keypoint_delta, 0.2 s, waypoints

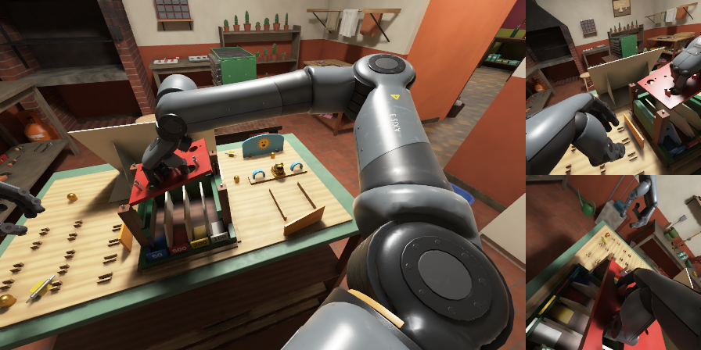R -227 341 389, 16 97 18, -97 19 -18, 22, tips 16 20 122, 26 72 123, 6 45 64, -14 43 56. L -455 307 239, 40 91 13, 31 0 -95, 30, tips 16 -24 124, 26 -70 125, 6 -70 125, -13 -40 66. Base. Head -39 40. Camera 554, 0 64 77, 100 0 0

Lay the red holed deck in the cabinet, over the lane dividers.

R500510499485503498514497503t506528493i498473492m500500500r500500500 L500500500500499504502499495t500500500i500501500m500500500r500500500 B500500500
